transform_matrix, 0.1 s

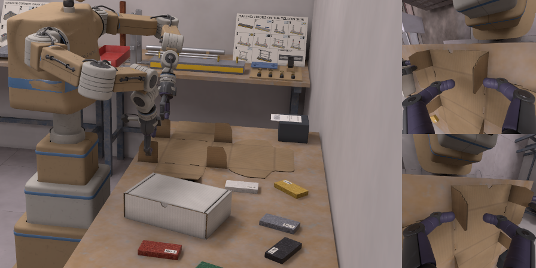R 343 -137 61, 0 49 -87, 0 87 49, 48, tips 0 -32 131, 0 32 131. L 343 73 69, 1 -51 -86, -1 86 -51, 48, tips 0 32 131, 0 -32 130. Base. Camera 715 -2002 786, -10 94 -34, 99 12 3
right matrix: -1.000 0.003 0.003 0.343 0.004 0.871 0.491 -0.137 -0.001 0.491 -0.871 0.061; gripper: 0.048; thumb: 0.000 -0.032 0.131; index: 0.000 0.032 0.131
left matrix: -1.000 -0.006 0.007 0.343 -0.009 0.862 -0.507 0.073 -0.003 -0.507 -0.862 0.069; gripper: 0.048; thumb: 0.000 0.032 0.131; index: 0.000 -0.032 0.130
base: 0.000 0.000 0.000

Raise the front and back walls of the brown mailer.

right matrix: -1.000 -0.002 0.002 0.338 -0.002 0.935 0.354 -0.142 -0.002 0.354 -0.935 0.053; gripper: 0.039; thumb: 0.000 -0.029 0.130; index: 0.000 0.027 0.131
left matrix: -0.999 0.034 -0.002 0.347 0.031 0.868 -0.496 0.072 -0.016 -0.496 -0.868 0.106; gripper: 0.049; thumb: 0.000 0.032 0.130
